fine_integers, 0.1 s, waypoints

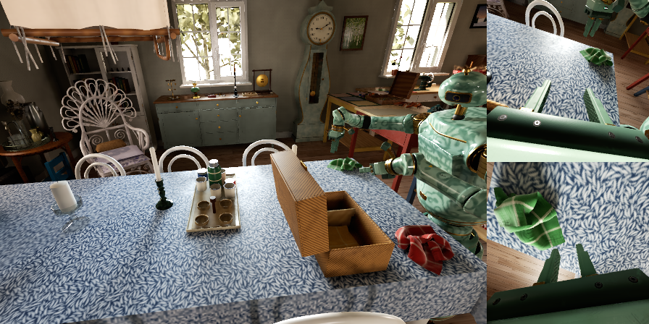R 554 -247 130, 4 4 -100, 53 85 6, 30. L 479 113 196, 34 -78 -53, -92 -39 -1, 60. Base. Camera 857 1073 683, 16 -88 -44, -99 -17 -3
55438,-24724,13005,8635,29920,788,3000,47879,11301,19556,19639,-13059,10999,5968,0,0,0

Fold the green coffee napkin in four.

55674,-26992,8333,6808,30580,-39,3000,47917,11305,19564,19639,-13063,11003,5968,4,8,0
